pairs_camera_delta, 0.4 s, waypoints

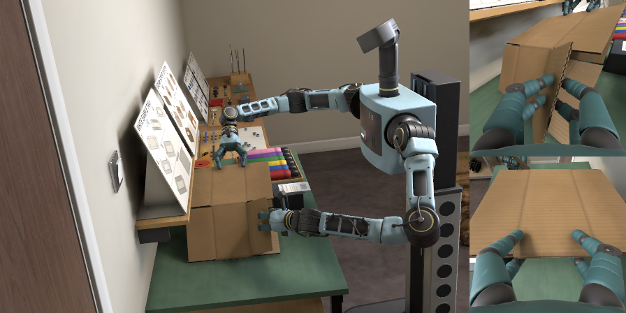R -11 40 2026, 7 90 -43, -99 10 5, 71, tips 19 -43 131, 19 44 131, -19 43 132, -19 -42 131. L 88 201 1739, -60 6 80, 79 -13 60, 0, tips 18 15 131, 19 2 128, -19 -9 129, -19 5 129. Base. Camera 1756, -11 -92 -37

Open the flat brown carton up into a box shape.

R: position x=+0 y=+10 z=-51 rotation rx=+1.8 ry=-1.0 rz=-0.1 grip=-1 thumb thumb_x=-3 thumb_y=-3 thumb_z=-1 index index_x=+0 index_y=-3 index_z=+1 middle middle_x=+0 middle_y=+1 middle_z=+0 ring ring_x=+0 ring_y=+0 ring_z=+0 | L: position x=+0 y=+15 z=-28 rotation rx=+19.6 ry=-0.4 rz=-0.5 thumb thumb_x=+1 thumb_y=-23 thumb_z=-12 index index_x=+0 index_y=+12 index_z=-8 middle middle_x=+0 middle_y=+31 middle_z=-19 ring ring_x=+0 ring_y=-23 ring_z=-14
